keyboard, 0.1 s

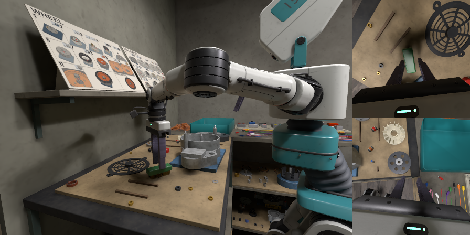R 415 88 1145, -31 93 21, 54 -1 84, 40. L -74 243 611, -1 100 1, -49 -1 87, 48. Base. Camera 1153, 0 11 99, 100 3 0

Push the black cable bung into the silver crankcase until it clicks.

L> a5 r3 w18 i1 e3 j1
